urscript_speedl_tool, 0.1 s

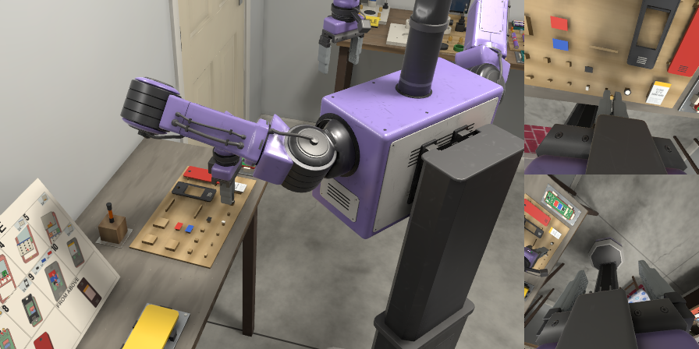R 214 605 1277, 0 100 0, 82 0 57, 94. L -68 903 1083, 0 100 0, 30 0 95, 7. Base. Camera 962, 2 61 80, 100 -3 0

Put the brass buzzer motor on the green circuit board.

speedl(in_tool([0.000, 0.000, 0.000, 0.00, 0.00, 0.00]), a=5) # right
rq_move(0) # right
speedl(in_tool([0.112, 0.198, -0.072, 0.00, 0.00, 0.00]), a=5) # left
rq_move(241) # left
set_base([0.000, 0.000, 0.00])
